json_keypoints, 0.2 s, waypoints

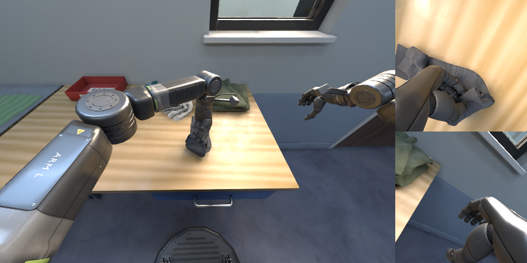R 562 -459 923, 17 -3 -98, 97 -17 18, 63, tips 15 8 124, 21 86 125, 4 86 125, -12 86 122, -28 88 110. L 486 -25 838, -68 40 -61, -53 30 79, 2, tips 17 -38 124, 23 -55 125, 4 -54 125, -13 -49 122, -27 -51 110. Base. Head -2 39. Camera 157 -6 1266, 66 -3 -75, -4 -100 0
{"right": {"points": [541.1, -455.6, 1040.8, 521.8, -452.2, 915.4, 601.9, -466.2, 929.9], "thumb": [15.4, 8.0, 124.4], "index": [20.8, 85.6, 125.4], "middle": [4.1, 85.6, 125.2], "ring": [-12.5, 86.0, 121.7], "little": [-27.9, 88.0, 109.5]}, "left": {"points": [567.8, -72.6, 911.5, 480.1, -21.6, 846.4, 491.8, -28.3, 829.1], "thumb": [16.5, -37.8, 123.7], "index": [23.3, -55.0, 124.8], "middle": [4.1, -54.4, 125.0], "ring": [-12.9, -49.3, 121.7], "little": [-27.1, -50.9, 109.5]}, "base": [0.0, 0.0, 0.000], "head": [-0.036, 0.689]}

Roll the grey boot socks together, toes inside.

{"right": {"points": [541.1, -455.3, 1040.5, 521.6, -451.9, 915.0, 602.1, -465.9, 929.6], "index": [20.8, 86.0, 125.3], "middle": [4.1, 85.8, 125.3], "ring": [-12.5, 86.2, 121.7], "little": [-27.6, 87.0, 109.5]}, "left": {"points": [567.4, -72.6, 912.2, 480.6, -21.4, 846.2, 491.2, -27.6, 830.5], "thumb": [18.4, -65.5, 110.4], "index": [20.2, -39.7, 118.1], "middle": [4.4, -46.1, 120.8], "ring": [-12.9, -50.1, 121.7], "little": [-27.0, -51.3, 109.5]}, "base": [0.3, 0.7, 0.000], "head": [-0.033, 0.688]}
